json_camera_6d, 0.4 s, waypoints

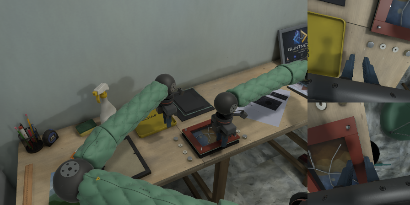R 295 169 1073, 9 80 59, 38 52 -76, 26. L 63 92 1123, 9 80 60, 39 53 -76, 20. Camera 844, -9 -80 -60
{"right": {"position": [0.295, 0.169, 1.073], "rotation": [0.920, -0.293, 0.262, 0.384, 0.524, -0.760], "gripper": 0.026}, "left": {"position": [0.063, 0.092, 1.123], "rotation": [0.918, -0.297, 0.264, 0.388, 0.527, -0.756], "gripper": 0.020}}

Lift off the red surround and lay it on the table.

{"right": {"position": [0.295, 0.166, 1.070], "rotation": [0.920, -0.292, 0.263, 0.384, 0.525, -0.759], "gripper": 0.000}, "left": {"position": [0.063, 0.093, 1.123], "rotation": [0.918, -0.297, 0.263, 0.387, 0.527, -0.756], "gripper": 0.020}}
